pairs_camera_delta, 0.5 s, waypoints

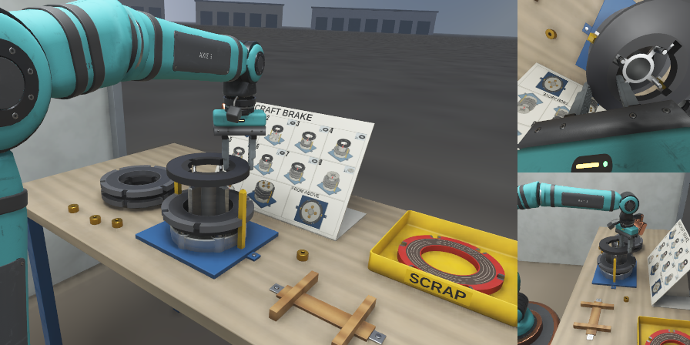R -46 -18 893, -3 94 35, -99 2 -15, 44. Camera 482, 4 -94 -35

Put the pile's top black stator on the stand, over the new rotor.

position x=-2 y=+40 z=+15 rotation rx=-0.1 ry=-0.2 rz=+0.6 grip=-10
